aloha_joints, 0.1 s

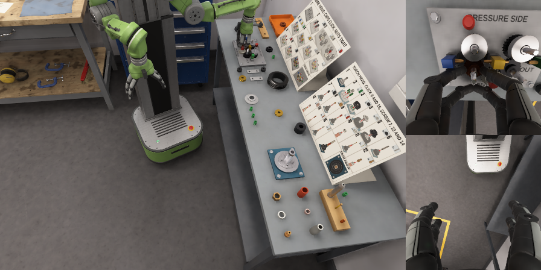R joints -8 -68 96 83 121 147 39, 330 -162 965, 0 0 -100, 0 100 0, 126, tips 18 -74 147, 18 74 147, -18 74 147, -18 -74 147. L joints 82 -50 78 69 43 -124 121, 117 467 838, -2 -6 -100, 94 -35 0, 23, tips 19 18 147, 18 -20 146, -18 -5 142, -18 7 142. Torso joints 745. Base. Camera 1103 -309 1761, -48 27 -83, 45 89 2
[1.423, -0.878, 1.358, 1.200, 0.744, -2.163, 2.117, 0.18, 0.019, 0.018, 0.147, 0.018, -0.020, 0.146, -0.018, -0.005, 0.142, -0.018, 0.007, 0.142, -0.140, -1.180, 1.678, 1.454, 2.116, 2.558, 0.682, 1.00, 0.018, -0.074, 0.147, 0.018, 0.074, 0.147, -0.018, 0.074, 0.147, -0.018, -0.074, 0.147, 0.745, 0.000, 0.000, 0.000]

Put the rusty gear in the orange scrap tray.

[1.424, -0.875, 1.360, 1.192, 0.745, -2.169, 2.122, 0.06, 0.019, -0.001, 0.138, 0.018, 0.007, 0.135, -0.018, 0.005, 0.136, -0.018, -0.005, 0.136, -0.142, -1.180, 1.680, 1.453, 2.114, 2.559, 0.683, 1.00, 0.018, -0.074, 0.147, 0.018, 0.074, 0.147, -0.018, 0.074, 0.147, -0.018, -0.074, 0.147, 0.745, 0.000, 0.000, 0.000]
